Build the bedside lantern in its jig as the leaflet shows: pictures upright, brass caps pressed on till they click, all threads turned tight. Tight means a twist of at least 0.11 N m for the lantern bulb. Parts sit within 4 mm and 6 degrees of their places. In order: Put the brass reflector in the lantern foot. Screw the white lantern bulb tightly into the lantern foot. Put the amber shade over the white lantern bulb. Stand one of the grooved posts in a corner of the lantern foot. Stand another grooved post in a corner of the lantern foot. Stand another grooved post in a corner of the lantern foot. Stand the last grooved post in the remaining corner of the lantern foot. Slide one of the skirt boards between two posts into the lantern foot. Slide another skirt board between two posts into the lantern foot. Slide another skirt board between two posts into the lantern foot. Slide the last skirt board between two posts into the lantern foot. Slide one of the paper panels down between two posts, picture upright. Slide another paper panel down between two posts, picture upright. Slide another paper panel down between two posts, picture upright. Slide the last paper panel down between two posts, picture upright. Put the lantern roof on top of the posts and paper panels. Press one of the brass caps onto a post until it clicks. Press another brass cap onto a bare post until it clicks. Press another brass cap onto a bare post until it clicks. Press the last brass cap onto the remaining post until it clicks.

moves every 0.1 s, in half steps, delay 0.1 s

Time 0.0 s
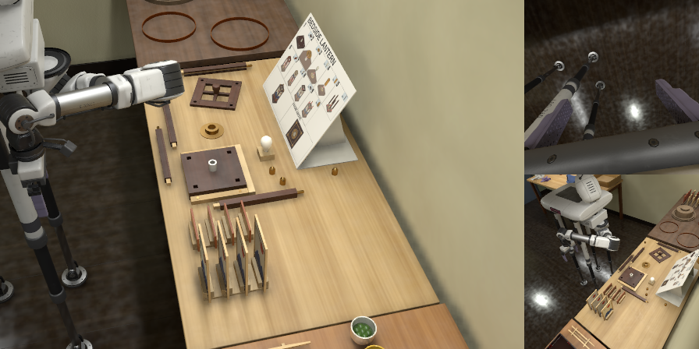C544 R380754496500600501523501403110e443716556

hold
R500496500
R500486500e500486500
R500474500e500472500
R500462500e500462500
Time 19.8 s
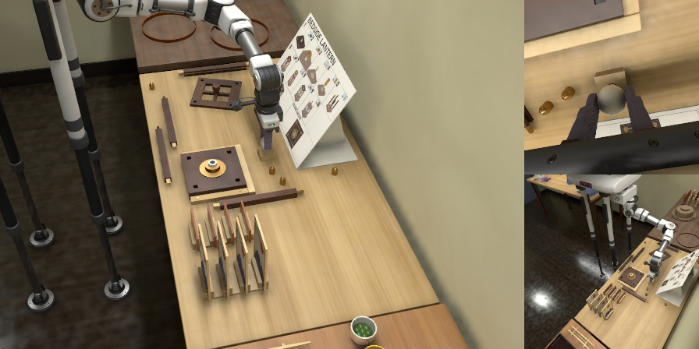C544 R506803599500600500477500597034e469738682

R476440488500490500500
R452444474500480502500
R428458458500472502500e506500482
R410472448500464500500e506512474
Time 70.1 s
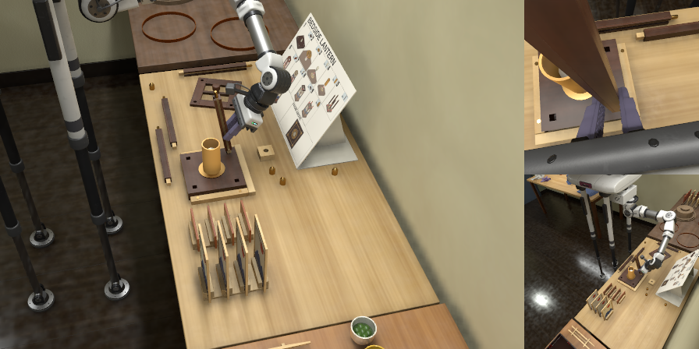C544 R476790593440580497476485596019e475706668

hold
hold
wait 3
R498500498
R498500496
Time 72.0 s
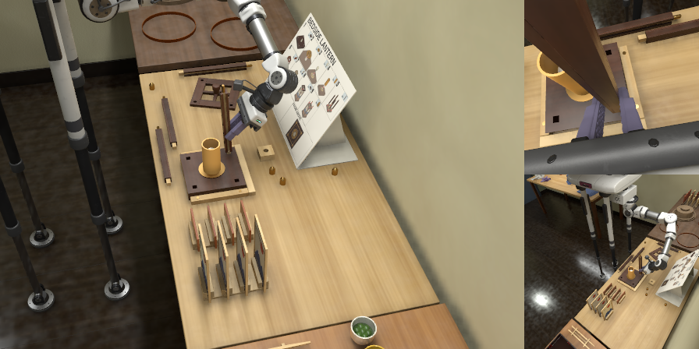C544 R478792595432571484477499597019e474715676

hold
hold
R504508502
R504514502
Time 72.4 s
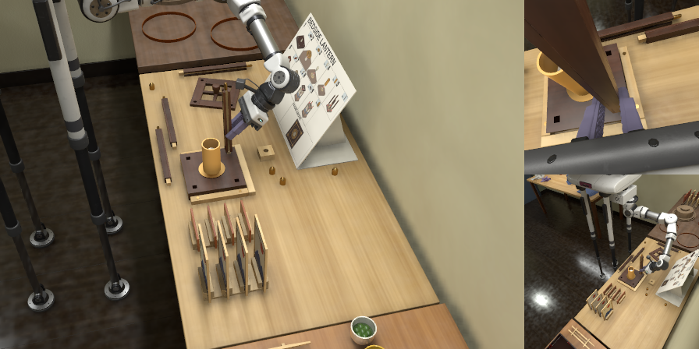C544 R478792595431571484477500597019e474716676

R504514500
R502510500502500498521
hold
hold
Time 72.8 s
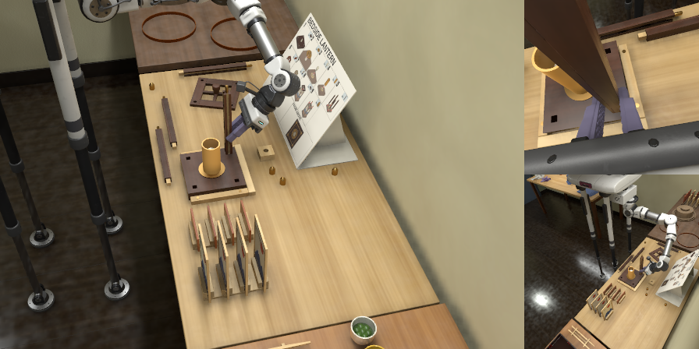C544 R478795595431570484477500597022e474717675

hold
R504498502
R524486506
R548474514500502498500
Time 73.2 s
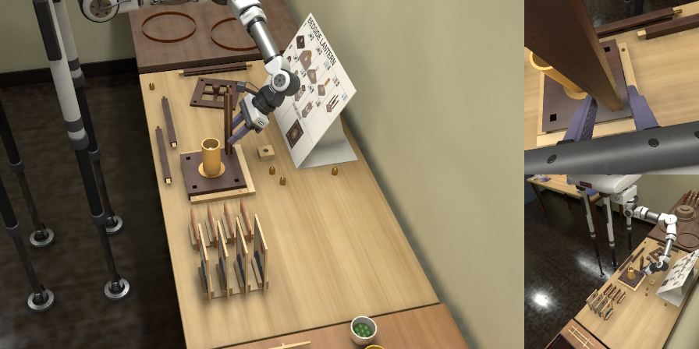C544 R479794596431571484477500597040e474716675

R560474536502514492500
R560482560502532484497
R552496586502550474500
R544510604500566466500
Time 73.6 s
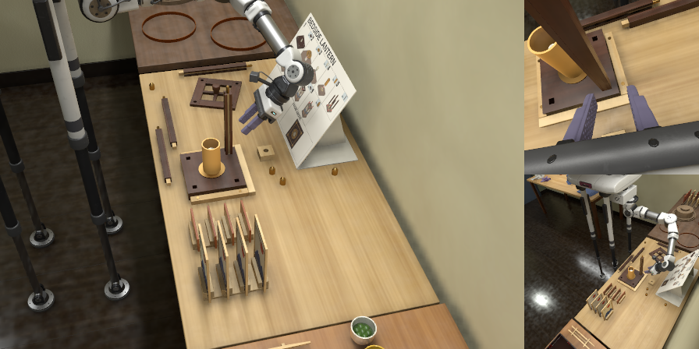C544 R492790606436577495493500600040e474711674

R544514610496572464500
R546512610492574464500
R544512608486574466500
R540510604482572468500
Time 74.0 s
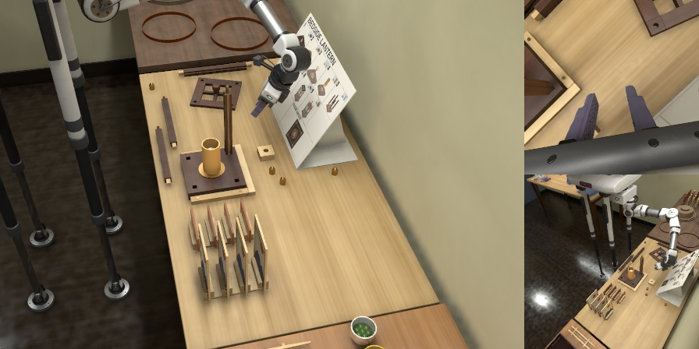C544 R501792629463591519545500589037e469703686

R532508596478572470500
R518508592474572474500
R500508586470574478500e418490612
R484506580468574482500e404498612
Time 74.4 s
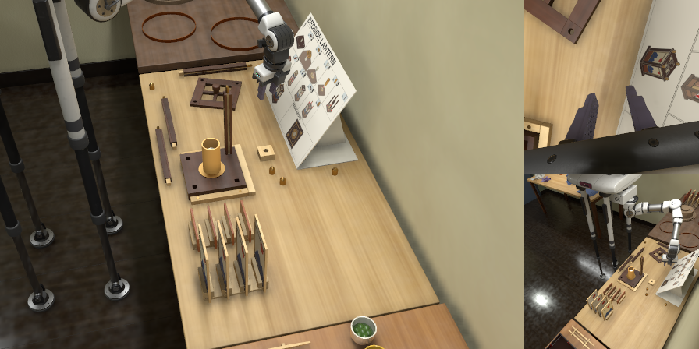C544 R507794650492599513585500553037e455699708

R464506576466572488500
R446506572466572494500
R432504568464572498500
R422504566464574504500
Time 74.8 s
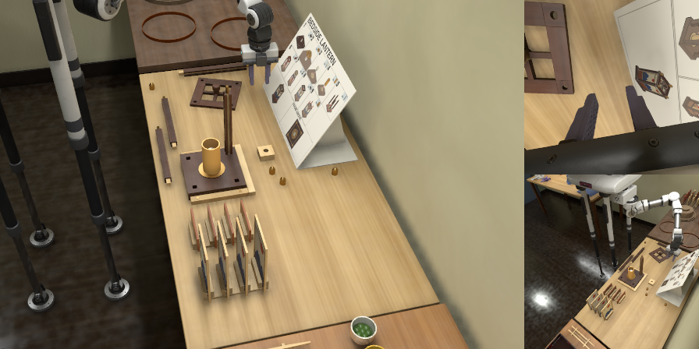C544 R497795666500599489600500501037e430704730

R418504568466574508500
R414504568466574514500
R412504570468574518500
R410504572472574522500
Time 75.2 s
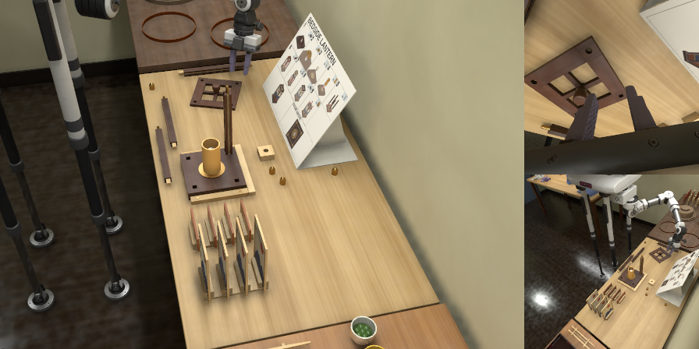C544 R479796681481593467586500449037e412714739

R408502574476574528500
R408502576480574532500
R414506574484572532500
R424512570488564530500
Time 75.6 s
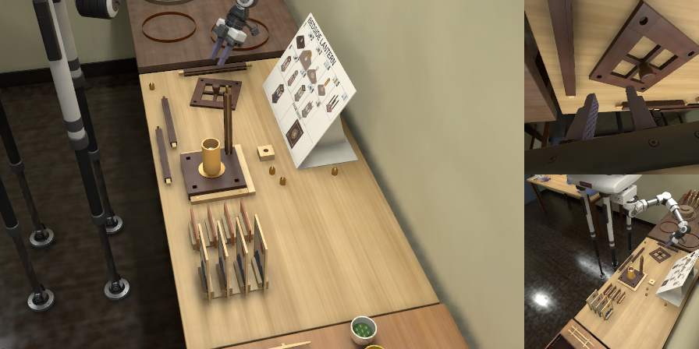C544 R460796697447580471547499412037e410717739

R450526548494542522500
R478536522500520512500
R494524506502508506500
R500508502
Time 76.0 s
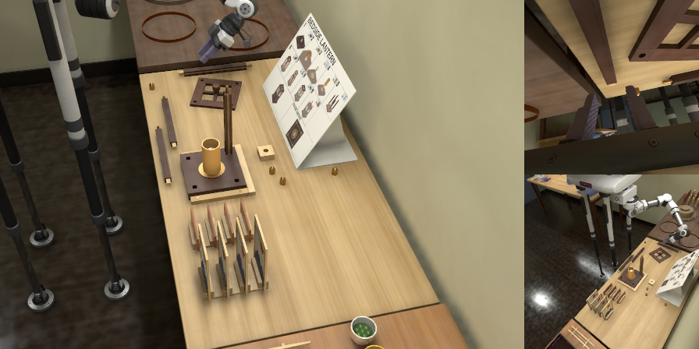C544 R450802705431571483523499403037e413720738

hold
hold
R498526498502502500500
R496550496502504498500
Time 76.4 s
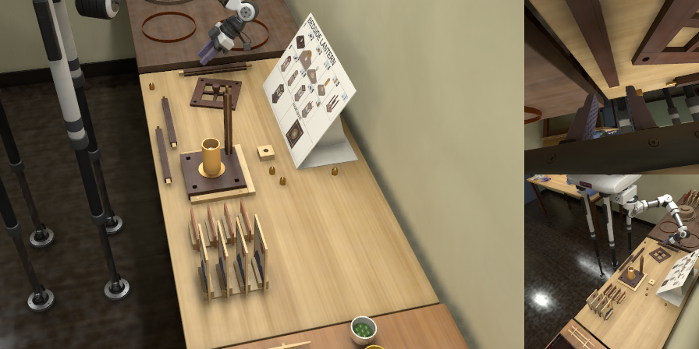C544 R450804705431570484522500402037e414721738

R496556496
R498548498502502500475
R500530500
R500510500500500500500
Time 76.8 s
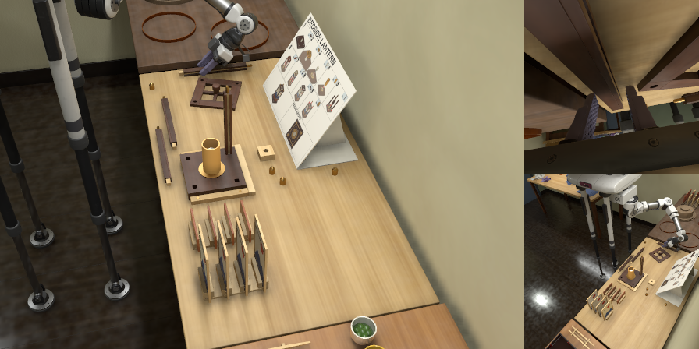C544 R450814704430571486520501402031e416727737

hold
hold
hold
R500496500500500500492
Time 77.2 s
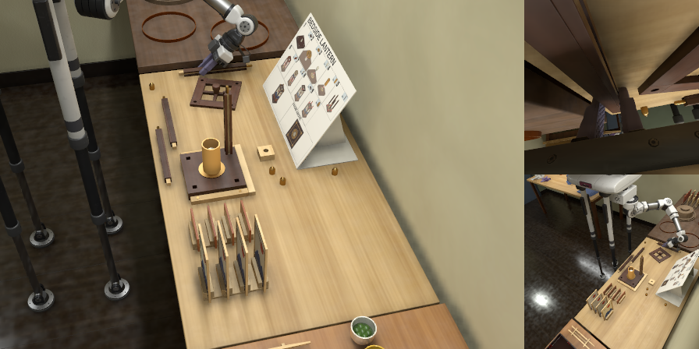C544 R450814704431571486520501402019e416727737

R502472500502500498500
R510448500502500492500
R536444500506502476500
R566454498512502460500
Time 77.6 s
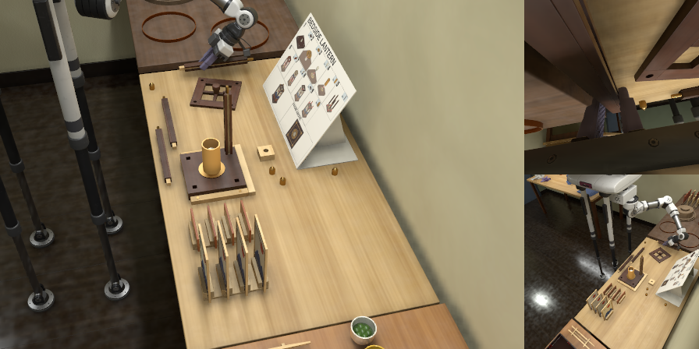C544 R453806704437577488520501402019e414720738

R582464498516502450500
R588468500516504444500
R590468500516504442500
R592466498518504444500
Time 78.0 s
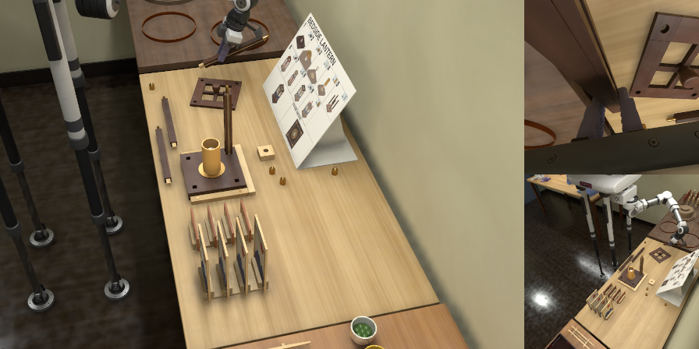C544 R472799704471596500519506402019e410712739

R592464498518504444500
R592464498516504442500
R592462500516504442500
R590460500518504444500
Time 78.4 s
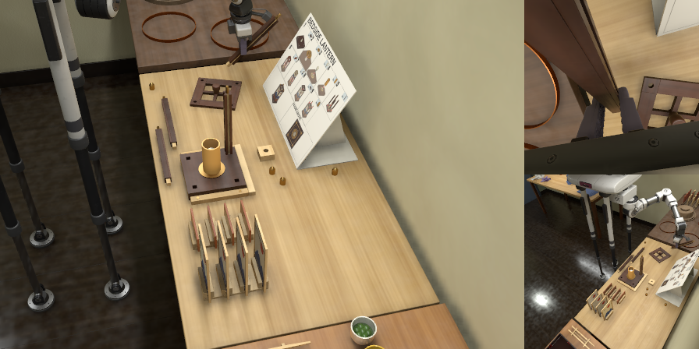C544 R492791704513598513519510402019e408707739

R590458498518504444500e496508502
R588458498516504444500
R570466500514502454500
R550476500510502468500
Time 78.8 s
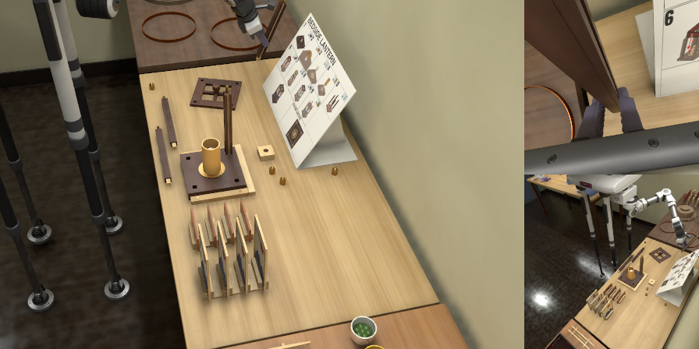C544 R510782704549584523522514403019e409709739

R526488500506502482500
hold
R500500500
hold
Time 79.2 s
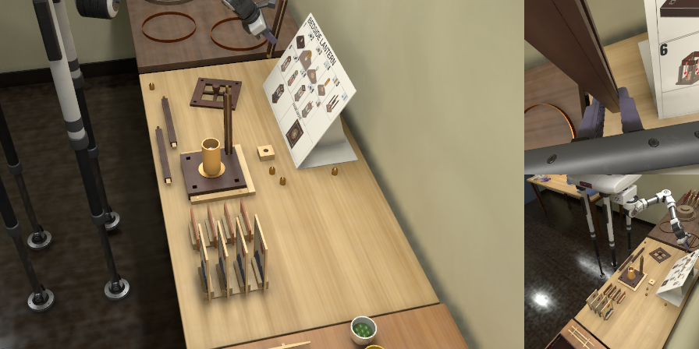C544 R513781704555579525522515404019e409711739

hold
B498498500
B495494500
B491490500
B488486500
B485482500
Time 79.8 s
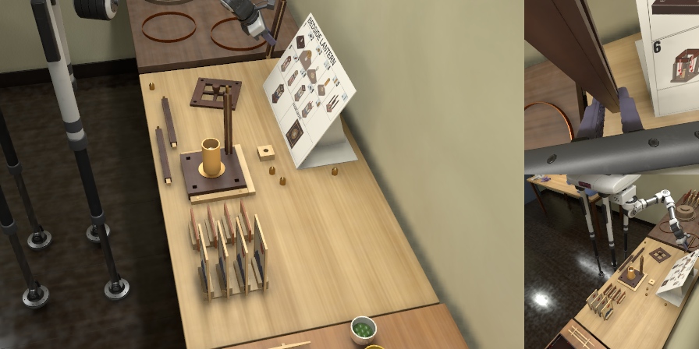C544 R511781700555579525522515404019e406711735

B481478500
B478474500
B475471500
B473468500
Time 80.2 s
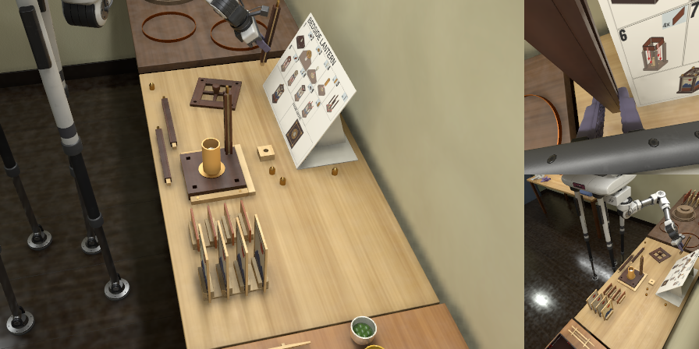C544 R505781688555579525522515404019e400711722

B471465500
B469463501
B466461501
B465459500
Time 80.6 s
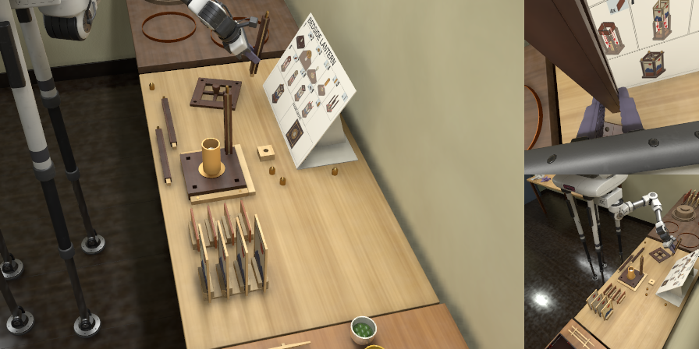C544 R496781671555579525522515404019e390711704

B464457500
B463456500
B462456500
B462456500
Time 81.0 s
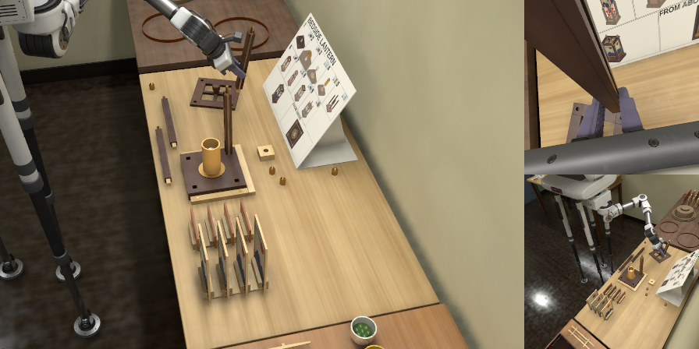C544 R485781649555579525522515404019e379711682

B462456500
B463457500
B464458500
B465459501
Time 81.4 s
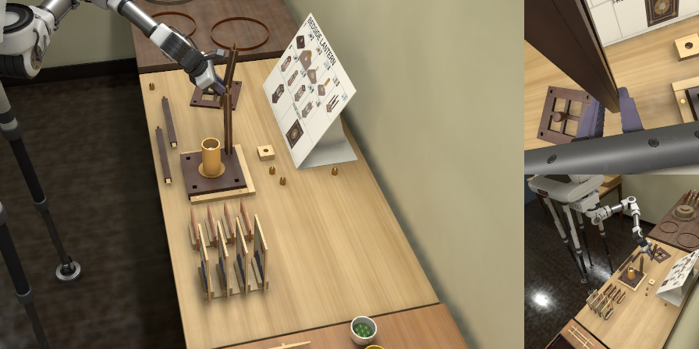C544 R473781627555579525522515404019e368711660

B466460501
B468462500
B471465500
B473468500
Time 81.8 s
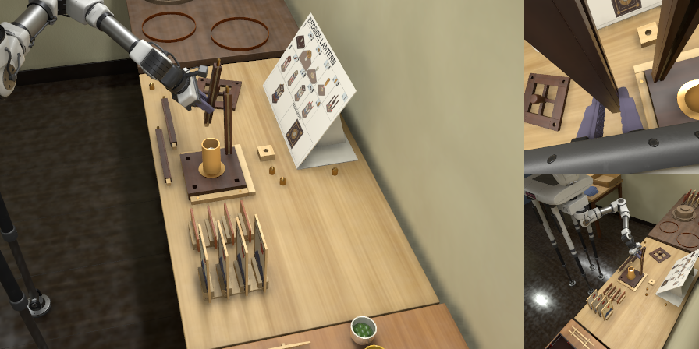C544 R463781607555579525522515404019e358711640

B475471500
B478474500
B481478500
B484482500
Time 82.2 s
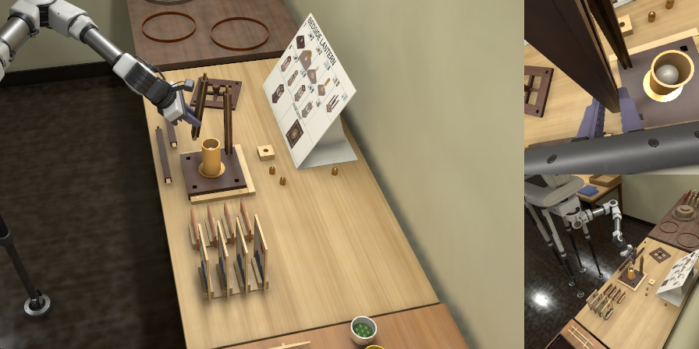C544 R456780593555579525522515404019e351711627

B488486500
B491489500
B495493500
hold
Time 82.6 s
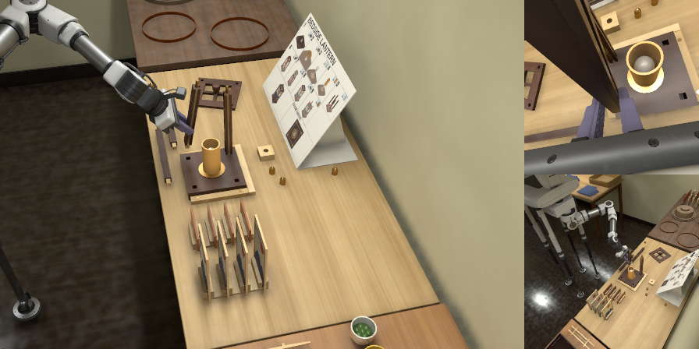C544 R452781586555579525522515404019e348711621

hold
hold
hold
hold
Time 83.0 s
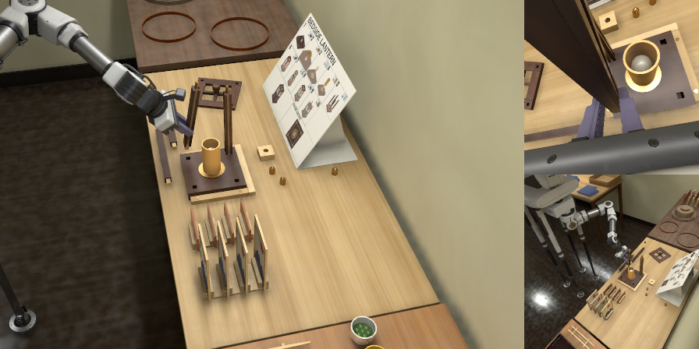C544 R453781586555579525522515404019e348711621

hold
R500502500
R496510502
R492520506
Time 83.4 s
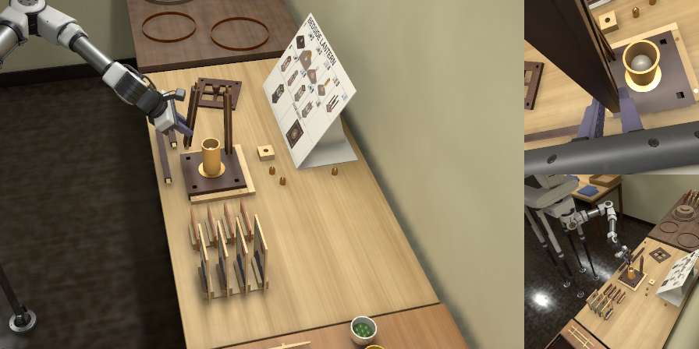C544 R452782586555579525522515404019e348711621

R492528504498500500500
R496530502
R500520500
hold
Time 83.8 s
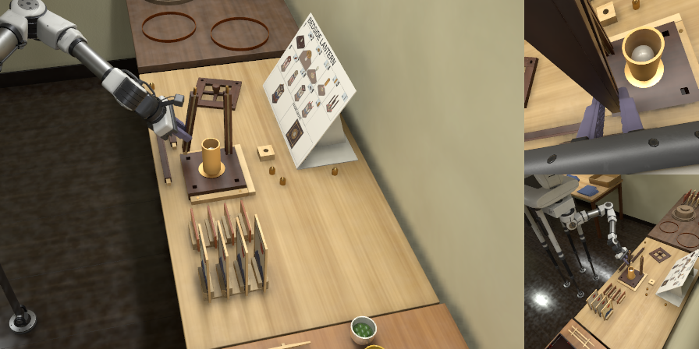C544 R451787586555580525522515404019e347715621

hold
hold
R500502502
R500506502
R498510500
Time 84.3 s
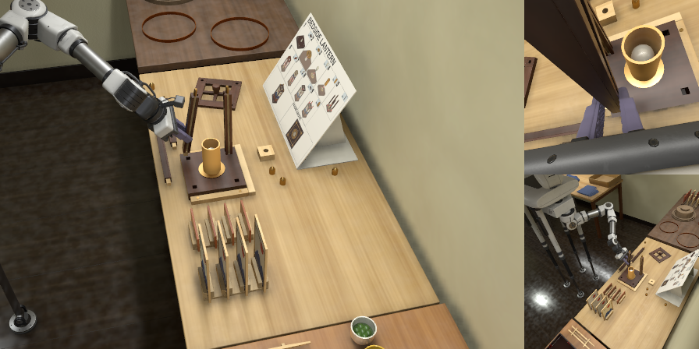C544 R451788587555580525522515404019e347715621

R498512500500502500500
R500510500
R504508502
R506508502
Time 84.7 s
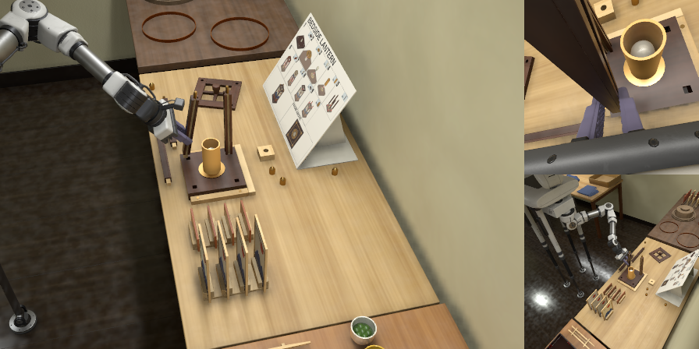C544 R451790587555580524521515403019e347716621

R506508502
R506506500
R506506500
R506508502
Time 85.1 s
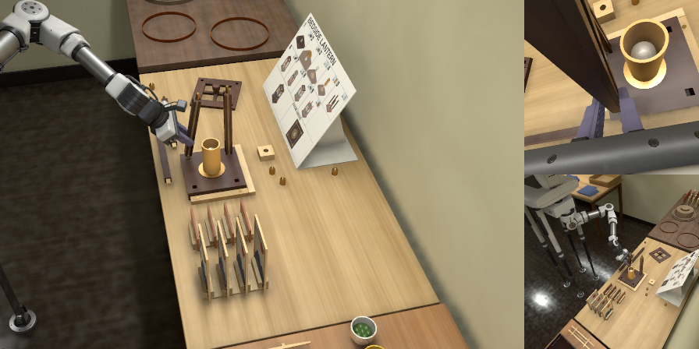C544 R453791587555580524521515403019e349717621

R498500500
hold
hold
hold
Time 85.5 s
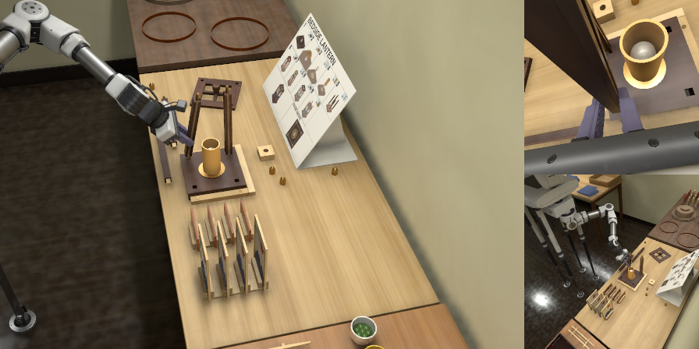C544 R452791587555580524521515403019e348717621

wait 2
R502500500
R504500500
R508500500
R508500498
R506502498
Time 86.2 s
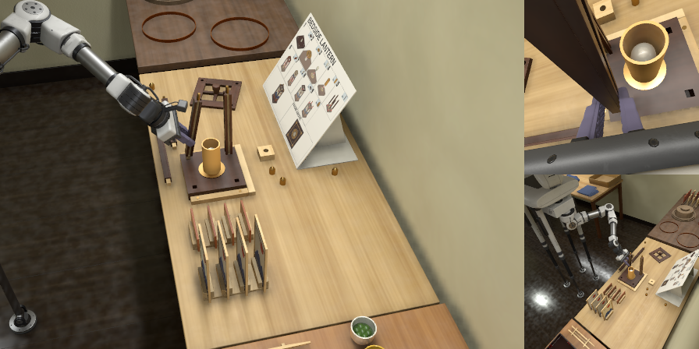C544 R453791587555580524521515403019e349717621

R506502498
R504504500498500494500
R500504502496500488500
R492506504492500484500
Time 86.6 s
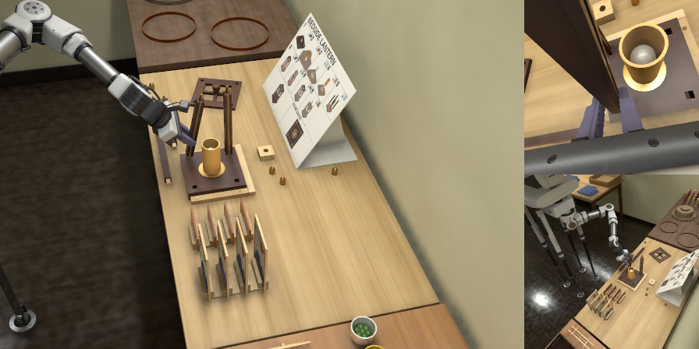C544 R454791587556579524522514403019e348718621

R488508508490500482500
R484506510488500480500
R482504512488500480500
R488504508492500488500
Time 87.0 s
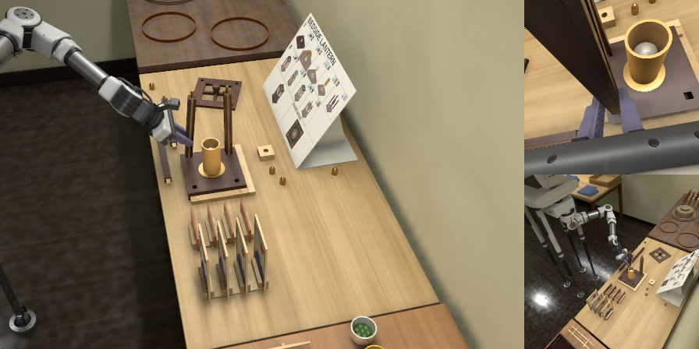C544 R451793588567572518523503403019e335726623

R494502504
hold
hold
R494508502
